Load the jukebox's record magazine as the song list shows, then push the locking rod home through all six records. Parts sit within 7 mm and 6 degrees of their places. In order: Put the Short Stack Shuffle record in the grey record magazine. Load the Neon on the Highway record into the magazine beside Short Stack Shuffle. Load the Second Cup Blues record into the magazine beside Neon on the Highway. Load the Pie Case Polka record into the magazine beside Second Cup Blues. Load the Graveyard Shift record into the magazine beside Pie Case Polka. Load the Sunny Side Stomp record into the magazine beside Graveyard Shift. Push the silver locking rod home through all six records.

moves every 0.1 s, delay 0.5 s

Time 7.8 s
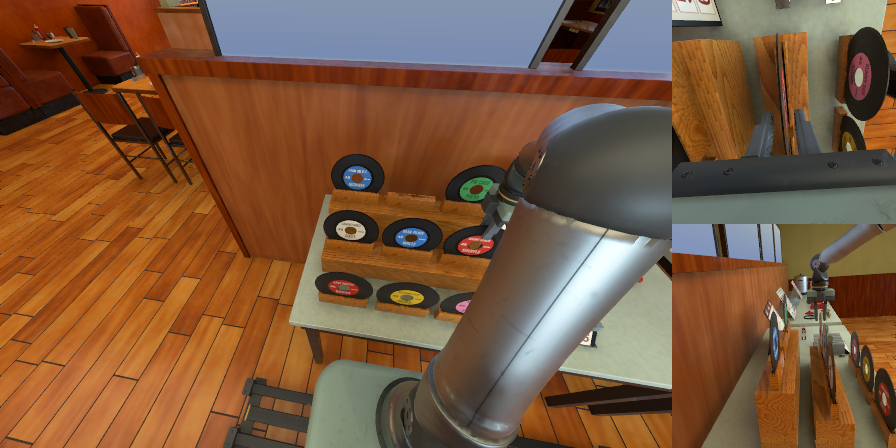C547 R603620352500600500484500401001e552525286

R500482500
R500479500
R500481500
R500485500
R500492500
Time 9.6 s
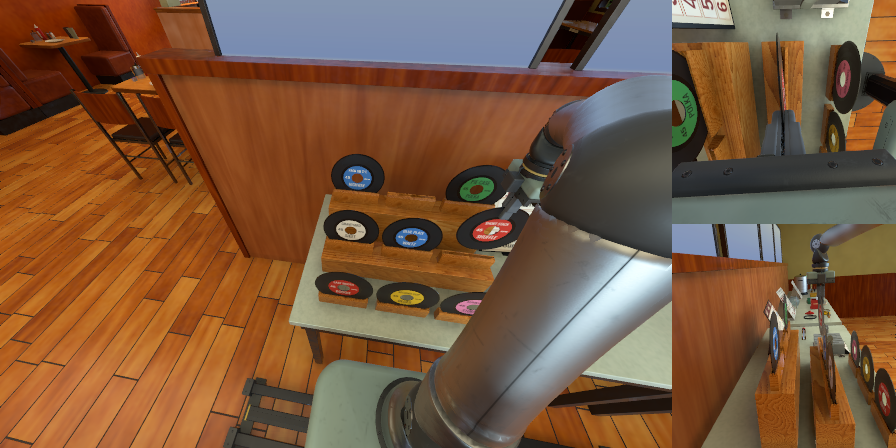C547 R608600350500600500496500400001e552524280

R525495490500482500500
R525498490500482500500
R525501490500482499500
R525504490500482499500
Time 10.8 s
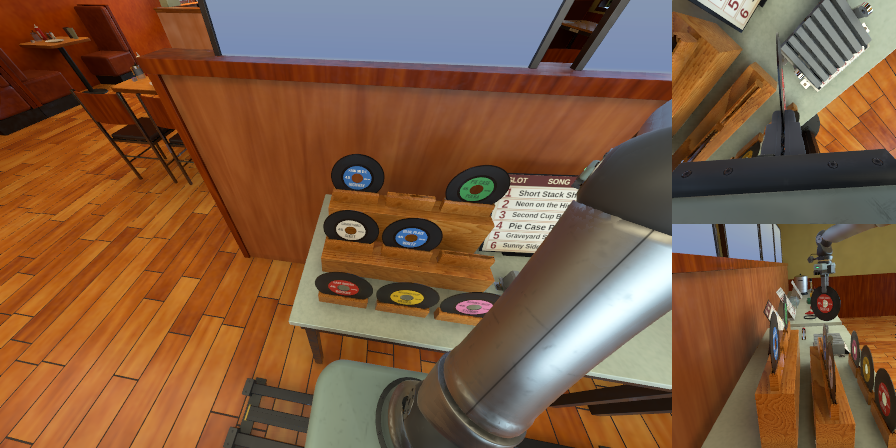C547 R639596337500600500571500429001e566528285

R512522492500482500500
R506525493500483500500
R501527494500484500500
R499527496500487500500
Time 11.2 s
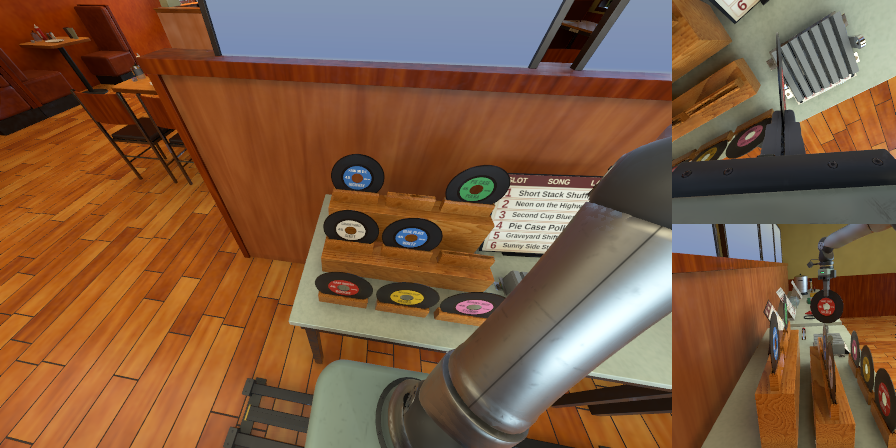C547 R648603333500600500587500451001e571530286

R498524497500491499500
R498518499
R498512500500499500500
R499506500
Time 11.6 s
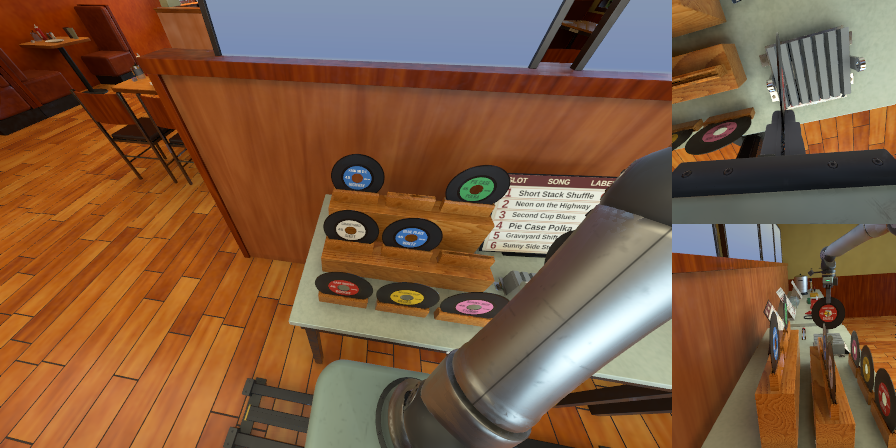C547 R651614329500600500597500475001e575531286

R500502500
hold
hold
R500506499
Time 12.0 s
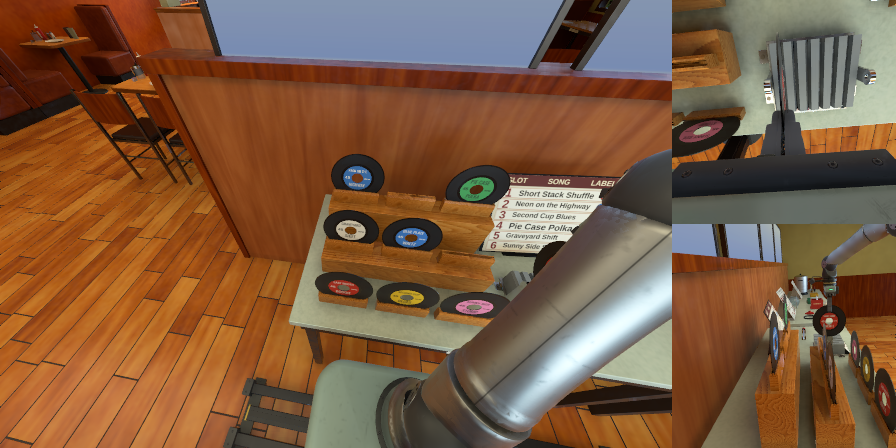C547 R650622329500600500599500484001e576532287

R500513499
R500517499
R500518499
R500519500
R501519501
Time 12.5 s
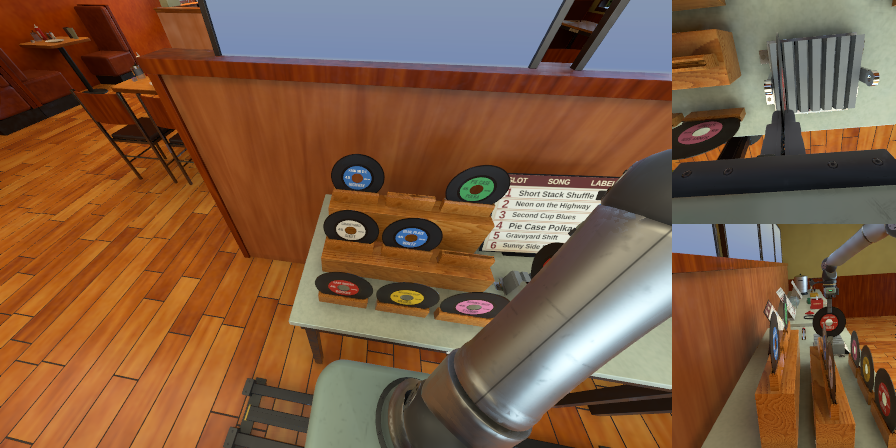C547 R650623329500600500599500484001e577532287

R500519500
R499519499
R500516500
R500513501
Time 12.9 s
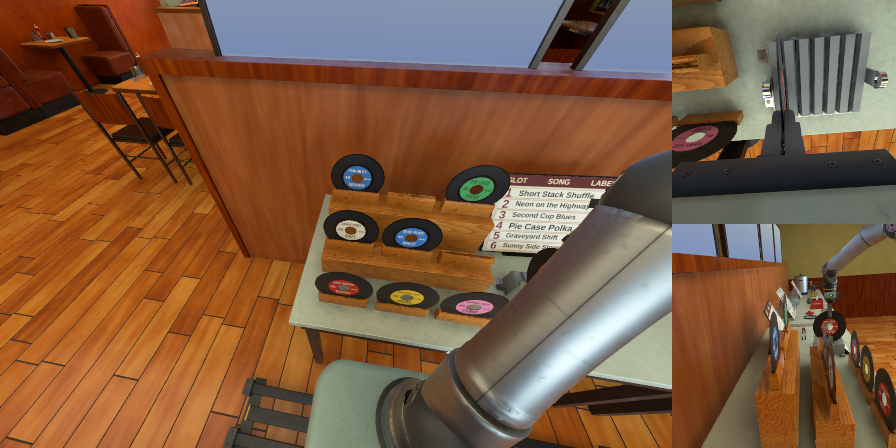C547 R650631328500600500599500484001e579534289

R500509500
R500505500
R500502500
hold
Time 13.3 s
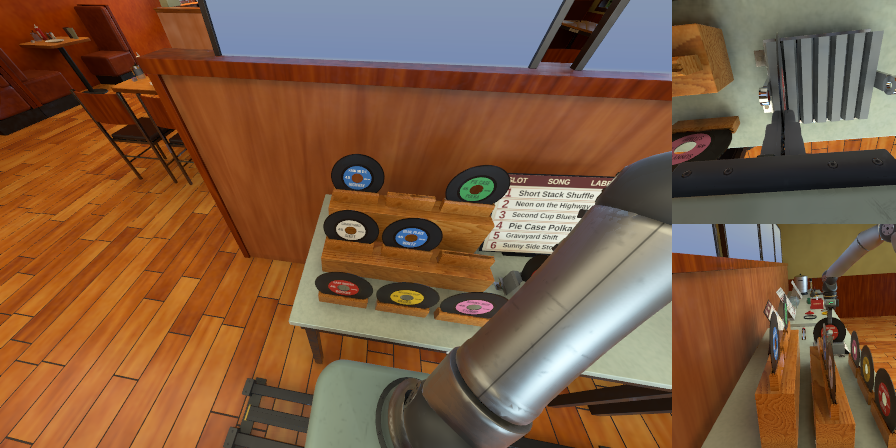C547 R650639328500600500599500484001e581536291

hold
R500500500500500500511
hold
hold
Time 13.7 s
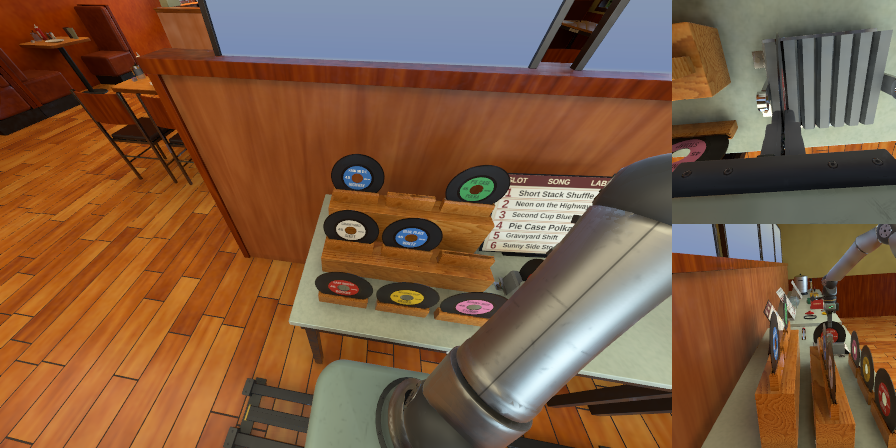C547 R650643329500600500599500484001e582537292

hold
R500494500
R500484500
R500475500
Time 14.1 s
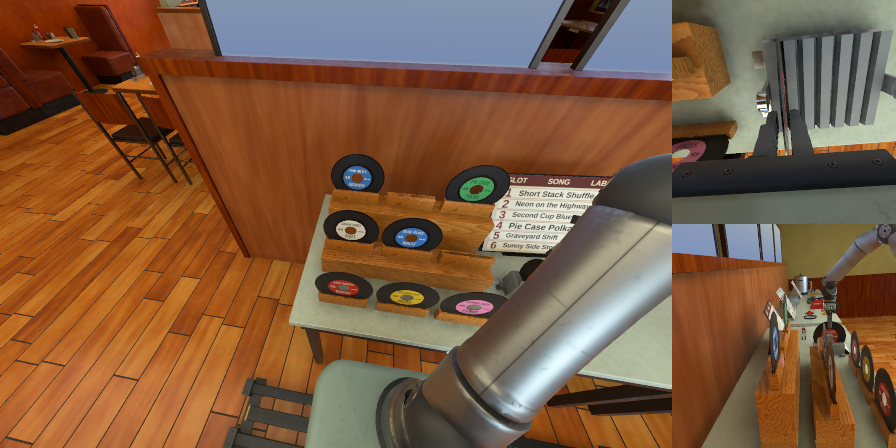C547 R650643328500600500599500484012e582537292

R500470500
R496469503
R488473507
R479475512500502500500
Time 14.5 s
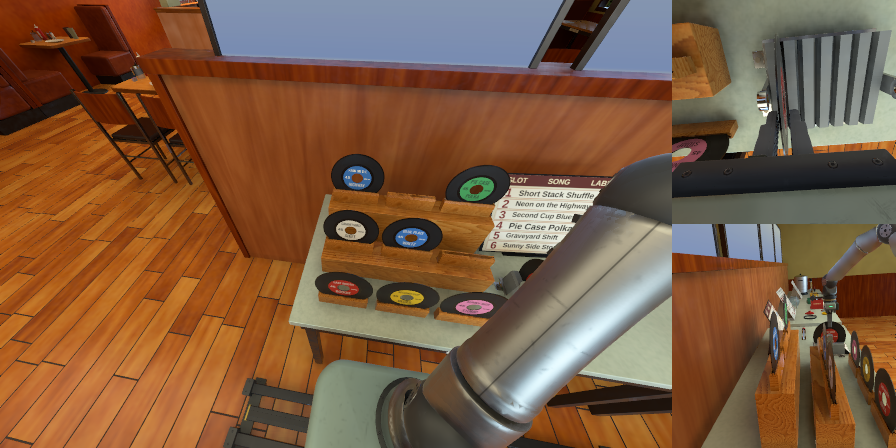C547 R650639328501600500599499484012e581536291

R471474517500506500500
R465473521500510500500
R461473523500513501500
R460474523500515501500
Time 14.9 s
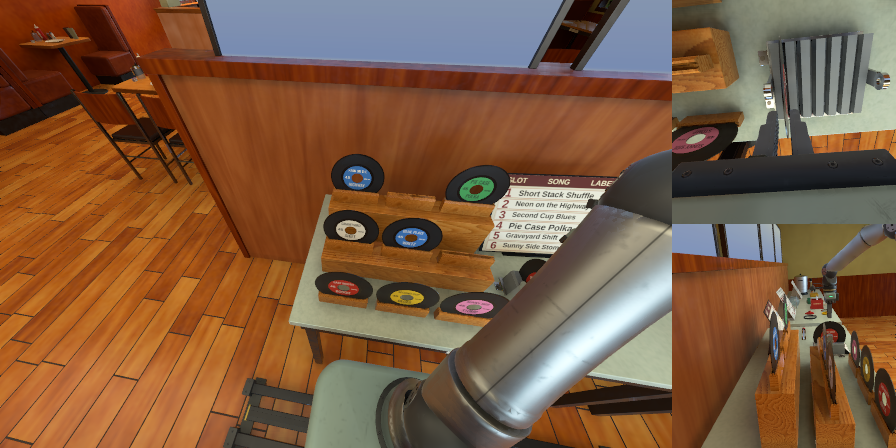C547 R648627330501600500599500484012e576532287

R459474524500516500500
R459474525500517500512
R459475525500517501500
R459476525500517501500
